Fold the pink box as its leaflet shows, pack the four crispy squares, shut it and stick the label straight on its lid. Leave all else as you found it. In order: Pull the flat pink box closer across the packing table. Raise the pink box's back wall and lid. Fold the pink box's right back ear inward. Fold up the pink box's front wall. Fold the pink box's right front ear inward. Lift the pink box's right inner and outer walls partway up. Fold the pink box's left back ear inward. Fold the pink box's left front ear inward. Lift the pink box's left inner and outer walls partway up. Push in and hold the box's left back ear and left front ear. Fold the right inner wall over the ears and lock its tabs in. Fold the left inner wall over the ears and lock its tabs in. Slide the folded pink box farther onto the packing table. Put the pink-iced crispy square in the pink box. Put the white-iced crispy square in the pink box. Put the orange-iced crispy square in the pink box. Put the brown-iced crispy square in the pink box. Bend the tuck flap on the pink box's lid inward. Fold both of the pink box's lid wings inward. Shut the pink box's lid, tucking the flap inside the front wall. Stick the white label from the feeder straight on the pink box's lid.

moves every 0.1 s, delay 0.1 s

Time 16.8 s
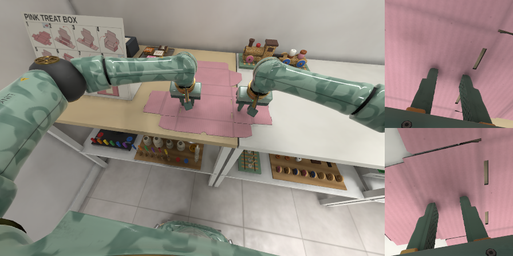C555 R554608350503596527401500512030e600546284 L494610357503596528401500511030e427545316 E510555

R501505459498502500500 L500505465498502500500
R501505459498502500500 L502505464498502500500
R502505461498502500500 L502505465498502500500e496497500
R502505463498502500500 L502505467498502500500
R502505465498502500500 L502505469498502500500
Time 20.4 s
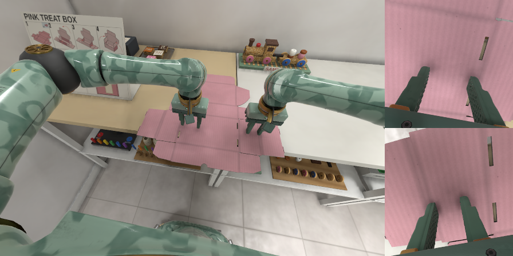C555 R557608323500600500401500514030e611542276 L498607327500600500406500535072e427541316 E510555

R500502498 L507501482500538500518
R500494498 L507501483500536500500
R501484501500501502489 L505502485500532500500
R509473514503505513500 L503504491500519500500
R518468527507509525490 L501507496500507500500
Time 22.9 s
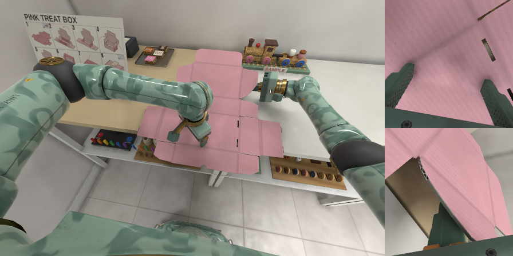C555 R551593374412524541478403511000e591570280 L501610319502599513442491581090e428546316 E510555

L500507501486500498500
L500504501490498495500
L502504504495489496500
L504506507498479499500
L505507509499474500500
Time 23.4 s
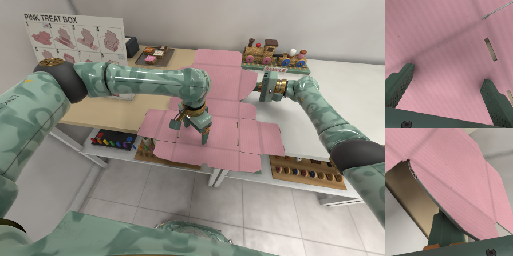C555 R550593374412524541478403511000e591570280 L502610320504600496434505575089e428546316 E510555

L505507510499472499500
L504507510499472499500
L504507510499472500500
L504507509499472500500
L504507508499474499500
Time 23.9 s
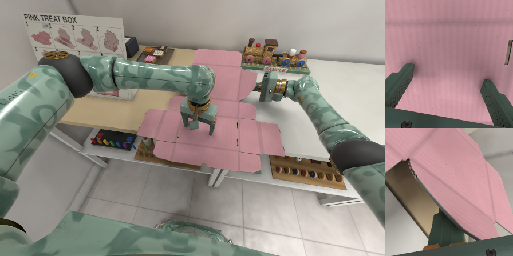C555 R551593374412524541478403511000e591570280 L505610326502600500405502531090e433543317 E510555

L503507504500483500500
L503508499500493501500
L502507498500498500500
hold
hold
R498483490501496502500 L501508498
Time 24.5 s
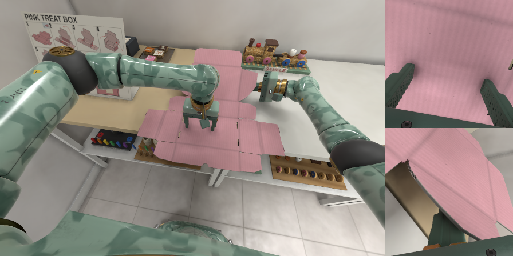C555 R551593374412524541478403511000e591570280 L506610328500600501401500517089e436541317 E510555

R495467479502492505500 L501510498
R495463472503491506500e517508484
R495468469502491505500e516510482
R495472465501491504500
R494476461501492504500 L501510498503499499500
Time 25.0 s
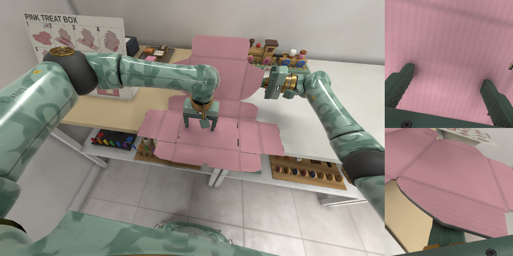C555 R548578361406517530484401505000e600574271 L506610328500600501401500517089e436541317 E510555

R494483458501492502500 L500510498520499498500e494506499
R494490456500492501500 L500509497537499495500e494505499
R494497455499492500500 L499509496540499494500e501508499
R493503456499492499500 L499509495535500496500
R493508457499491496500 L499510495530500497500
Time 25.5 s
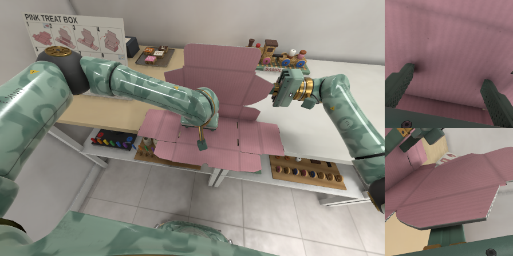C555 R545572341403515519485401503000e609577260 L506609328507590543401500516090e434542317 E510555

R494512458499491495500 L499510494525500498500e515527496
R495513465500493495500 L499511494516500499500e507530495
R496511475500495495500 L499511496507501500500e501523495
R498506488 L498511499e499512497
R500502499
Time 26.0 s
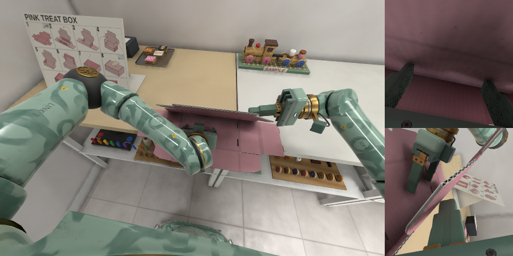C555 R542577321403523507477403501000e615578249 L506608326512562577401500516090e438552316 E510555

R504495515499502501500
R508490529500504502500
R511487535500505502500
R511488536500506502500
R510493537500506500500
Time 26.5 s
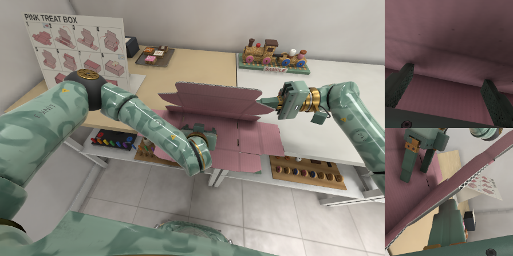C555 R545574329403522510478402502000e614576254 L506608326513562578401500516090e438552315 E510555

R509499538500506499500
R508503539500507498500
R509506539499507497500
R512511536499506495500
R516516532498506493500
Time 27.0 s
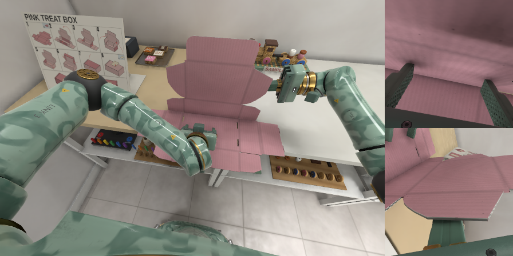C555 R550573349405523521477403505000e607572266 L506608326513562577401500516090e438552316 E510555

R522523526498506490500
R525530519497505487500
R525535504497501484500
R522536490496496481500
R516535487497495481500
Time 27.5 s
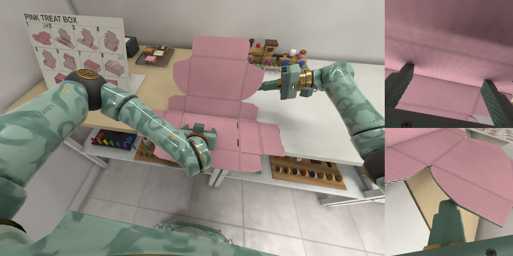C555 R561586360413542526459409511000e604567273 L506608326513562577401500516090e438552315 E510555

R507533490498496483500
R496530494499497486500
R489525498500499490500
R490515500501500494500
hold
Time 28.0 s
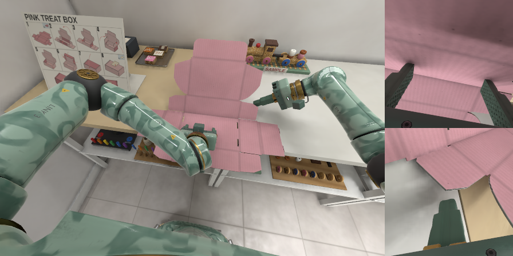C555 R562604355427566519435425510000e604569272 L506608326513562577401500516090e438552316 E510555

hold
hold
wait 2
R500501502
hold
hold
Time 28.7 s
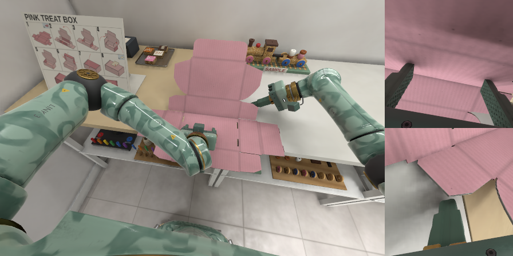C555 R562604355428567520434426510000e604569272 L506608326513562577401500516090e438552316 E510555

R500500501
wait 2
R501500490
R501499480
R498494475
R494488475
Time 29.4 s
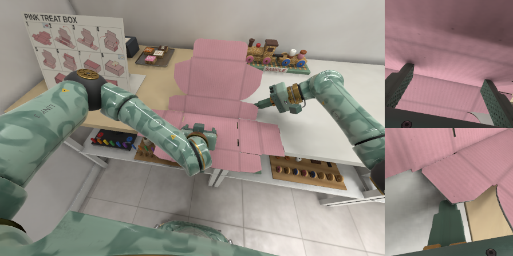C555 R562604351428567520434426510000e608570268 L506608326513562577401500516090e438552316 E510555

R490487476
R487488477499500499500
R483489480498500495500
R480490485498500491500
R477491492498499489500
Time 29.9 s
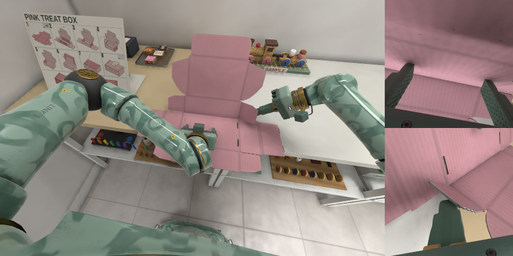C555 R556598338431570520431429511000e616569259 L506608326513562577401500516090e438552316 E510555

R475493499498499488500
R474496506498499487500
R476499510498500488500
R483500508498500491500
R493500504
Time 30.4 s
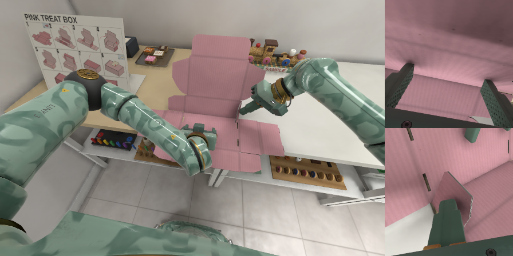C555 R544595338449584517417446513000e611563269 L506608326513562577401500516090e438552316 E510555

R508501499501500504500
R520503495502500511500
R526504493502500514500
R527502494502501512500
R527498499506503500500
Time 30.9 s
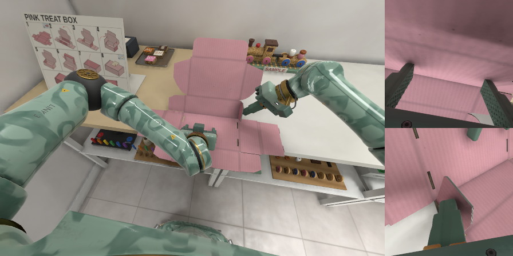C555 R548595337441579518422439512000e614565264 L506608326513562577401500516090e438552316 E510555

R527493500509504487500 L498512500495499502500
R521487483506499481500 L497513501485499503500
R513484463503493479500 L497514501474499505500
R502491456501490480500 L497515501468499505500
R493501459500489482500 L498515500468499505500
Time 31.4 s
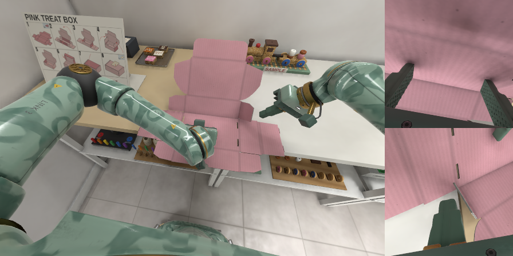C555 R561590326460588526409458503000e624557255 L506609327510578562401500516090e434547317 E510555

R485509465499488484500 L498515499471499504500
R482513470500489487500 L498515499476499503500
R487509481500493492500 L498515499478499503500
L498515499479499503500
L498515499479499503500
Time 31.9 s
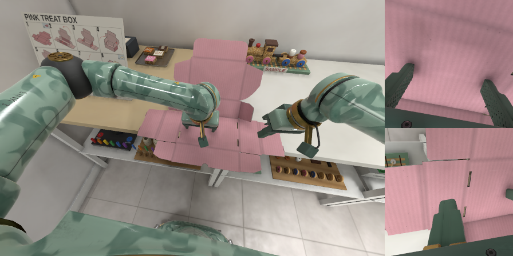C555 R554594311477595522403479488000e624556256 L506610327504597526401500516090e433544317 E510555

R500501501 L498515499481499503500
L498514499488498501500
L498513499496498500500
hold
hold
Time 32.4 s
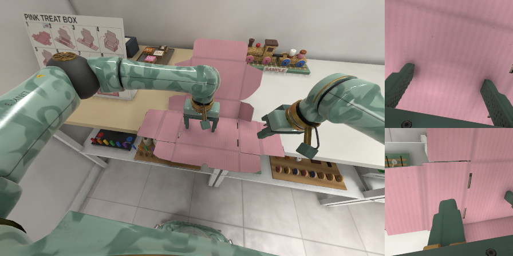C555 R554594311477595522403479488000e623556256 L506610327500600501401500517089e435544317 E510555

R500501501 L498514499499498500500
R500502501e499499499 Le500506497
R500502501499500500500e498497498 Le500504495
Re497495496 Le501503493
Re496493494 L498515499e501503491
Re496492493 Le502502490
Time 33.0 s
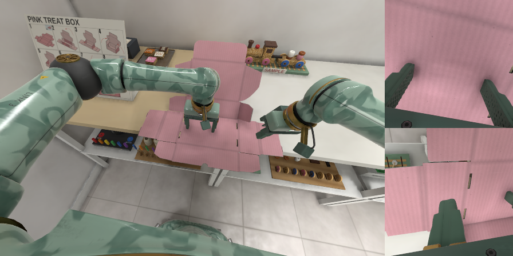C555 R554597312477595521403479488000e623558257 L506613328500600501401500517089e436545317 E510555

Re495491492 Le503501489
R500502501e495490492 Le503500488
Re495489492 Le504500488
Re495489492 Le504499488
R500501501e494489492 Le504499487
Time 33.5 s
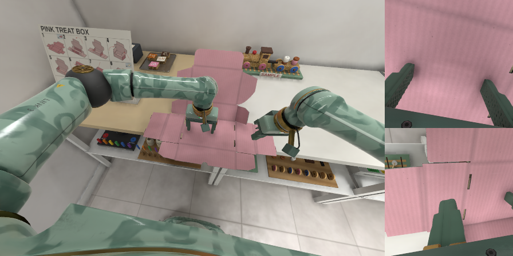C555 R555607317477595521403479488000e621563258 L507624333500600501401500517089e439552317 E510555

Re495490493 L498514500e504500488
R500500501e495491494 Le504500489
R500500501e496492495 Le503501491
Re497493496 L498513500e503502492
R500500501 Le502503494
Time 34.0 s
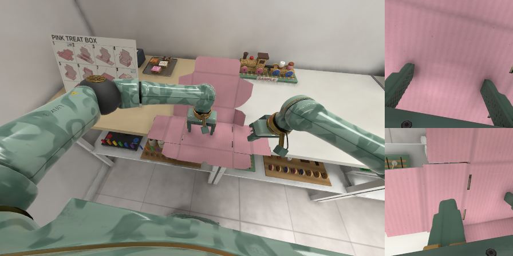C555 R556617322477595521403479488000e619567259 L508633338500600500401500517089e442557317 E510555

hold
hold
hold
hold
R489507485506498497500 L498511500
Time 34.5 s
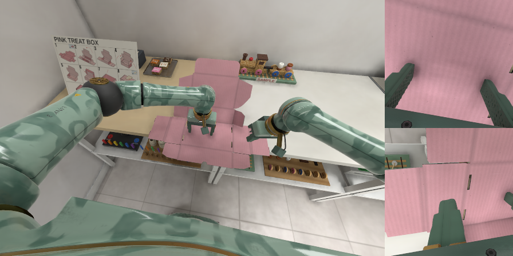C555 R556619322477595521403479488000e619568259 L508635338500600500401500517089e443558317 E510555

R476514468512496495500 L498509500
R470516459515495495500
R470515459515495495500
R469515459515495495500
R470516462514495495500
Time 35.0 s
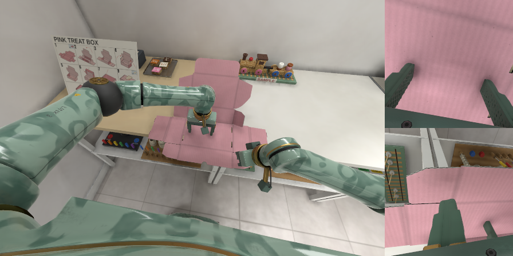C555 R543626304483590541403491478000e618576251 L508635338500600500401500517089e443558316 E510555

R476521474511496496500
R481526488507498497500
R487528503503499499500
R491523514
R494507519
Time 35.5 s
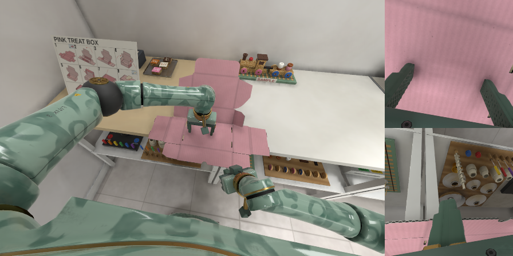C555 R533638296485584552404500473000e610589243 L508635338500600500401500517090e443558316 E510555

R496489519
R498474515e500492515 L498509499
R499466513
R500465516
R501468520
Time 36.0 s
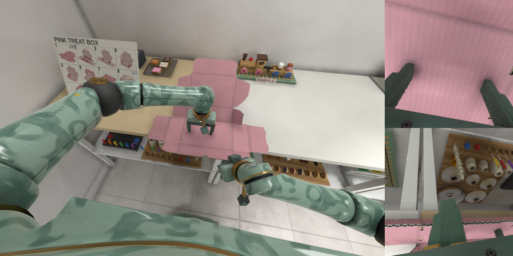C555 R532628304485584552404500473000e608587251 L508635339500600500401500516090e443558316 E510555

R503473525
R504480529
R505487531
R505493530
R505501529
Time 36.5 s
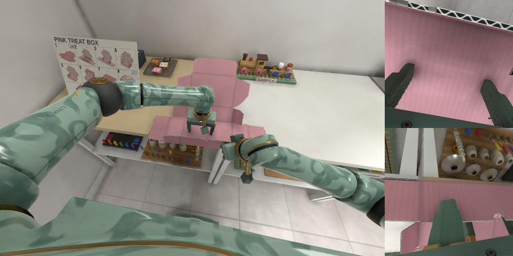C555 R533620317484584551404499472000e607583258 L508635339500600501401500515090e443558316 E510555

R505507528
R505509522
R504507513
R501500499e502498501
R499493485
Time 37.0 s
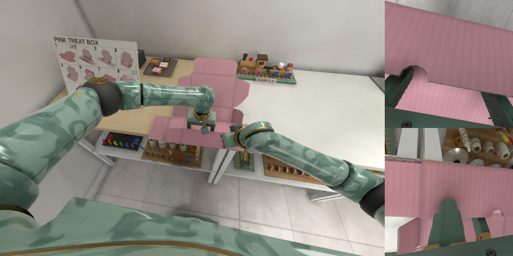C555 R535622326484584552404499472000e606582262 L508635339500600501401500515090e443558316 E510555

R497491478
R496493476
R496498475
R497504474
R501509474
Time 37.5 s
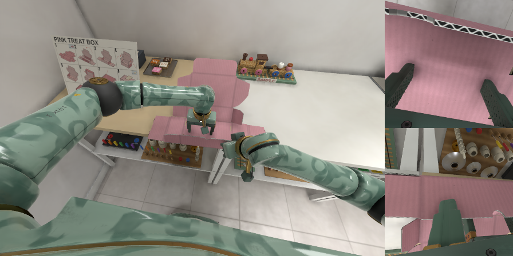C555 R533619313485584552404500472000e608583258 L508635339500600501401500515090e443558316 E510555

R506512476
R513511482497503504500
R518509487495507508500
R521507491493511512500
R522506494491513514500
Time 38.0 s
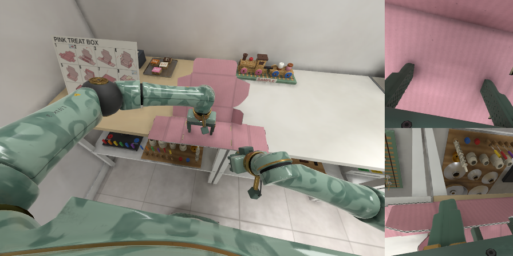C555 R539624305482585550403491479000e614582249 L508635339500600501401500515090e443558316 E510555

R523505496490514515500
R524504496490514516500
R523504496491514516500
R521503497492513514500
R513502498495508509500
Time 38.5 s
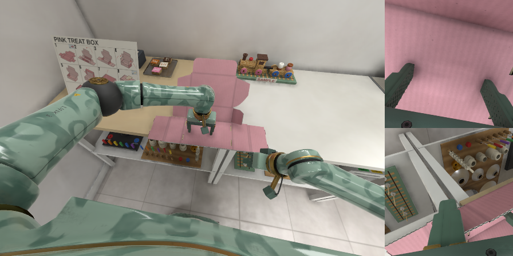C555 R552626302467585541409460511000e626571235 L508635339500600501401500515090e443558316 E510555

R505501499498503503500
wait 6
R500500500
hold
hold
R500500496500501500500 L501509494500501500500
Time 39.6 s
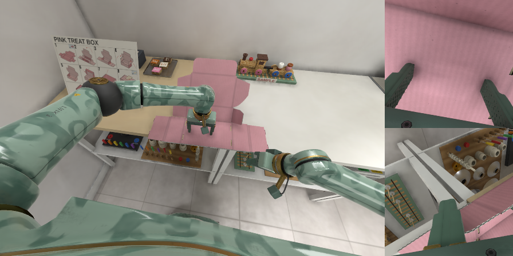C555 R554627302466585540410458514000e627570234 L508635339500600501401500515090e443558316 E510555

R501500492 L503509491500502500500
R502500490500502500500 L505509487499503500500
R502500491 L506509487499503500500
R501500495
L502509494
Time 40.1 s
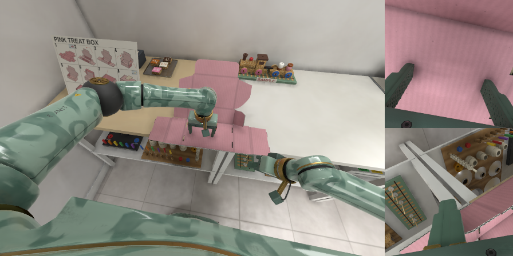C555 R554627298467585541411458516000e628569231 L509635336500600501402500518090e443558316 E510555

hold
hold
hold
L501509496
R501500500
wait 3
R502501513500499500500
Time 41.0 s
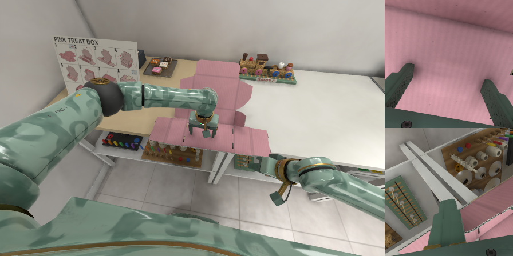C555 R555627298467585541411458516000e628568231 L510635335500600501402500519090e444558316 E510555

R503501525500498500500
R503497530e496500520
R504493529e497498519
R502492528
R497493528500500500500
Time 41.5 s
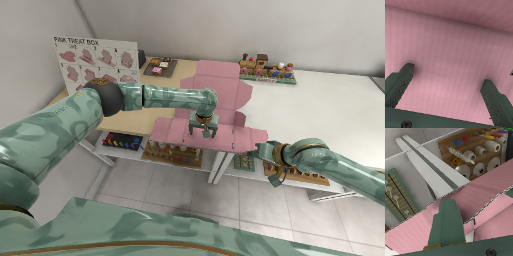C555 R556625312466585540410458514000e626570240 L510635335500600501402500519090e444559316 E510555

R489493527
R483492523
R478493515
R475494508
R476495503
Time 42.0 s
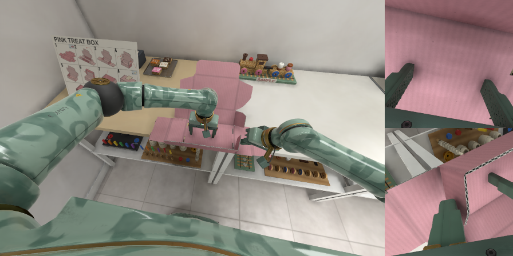C555 R546621322466585540410458514000e619574252 L510635335500600501402500519090e444559316 E510555

R480497500
R488499500
R498500500
R512502499
R524505497
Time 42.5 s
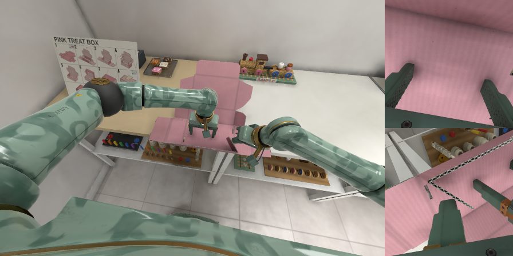C555 R542620322466585540410458514000e616576254 L510635335500600501402500519090e444559316 E510555

R530505493501500498500
R532505489503501496500
R531503482507503491500
R531504474511505486500
R530511467515506483500
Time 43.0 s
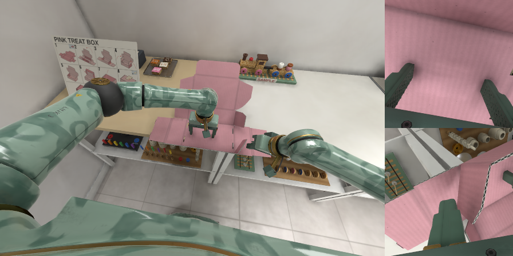C555 R557623315476585547407466514000e624571243 L510635335500600501402500519090e444559316 E510555

R529519466518505481500
R525528478519504483500
R521534493518503487500
R516534508513502491500
R513528518509501494500e490516503
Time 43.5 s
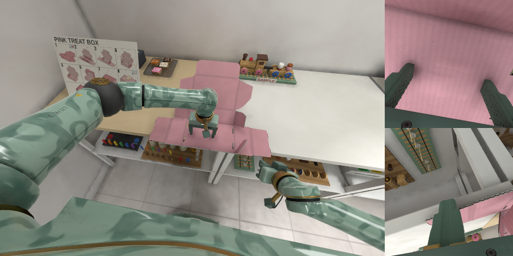C555 R571636304503569572402488515000e626575225 L510635335500600501402500519090e444559316 E510555

R509512522505501497500
R506495521
R504478513
R502467505
R497463503498500500500
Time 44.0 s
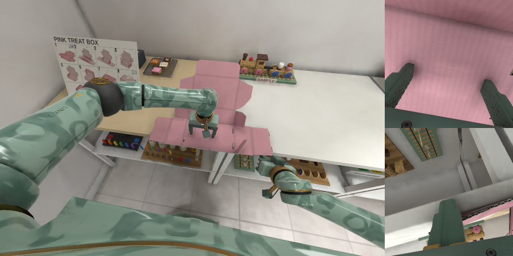C555 R575633313506564577402491515000e625576227 L510635335500600501402500519090e444558316 E510555

R491463504497500500500e504491511
R484465505496499500500e500497516 L500509497499501500500
R479468506495499501500e494504521
R473473506493500501500e489511527
R469476507493500501500e481516532
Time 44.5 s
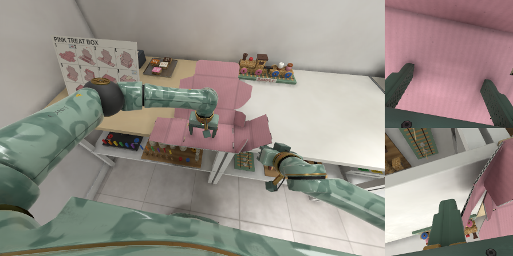C555 R567617314505569572402491515000e625574233 L510635335500600501402500519090e444558316 E510555

R465482508492499501500
R464487508492499501500
R466493506492499501500
R470497505493500501500
R481499504495500501500
